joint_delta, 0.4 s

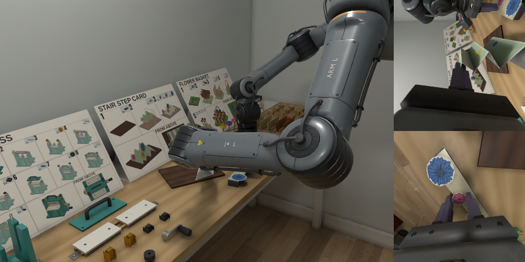R joints 60 6 -103 69 -64 -22 -104, 411 -4 837, 0 0 -100, 97 -26 0, 33. L joints -9 43 -6 97 -43 24 100, 461 231 1023, 53 -83 -19, 9 28 -96, 0. Torso joints 658. Base. Camera -124 979 1396, 57 -74 -35, -80 -60 -3

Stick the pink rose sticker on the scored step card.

R513511512531477497525495 B500500500
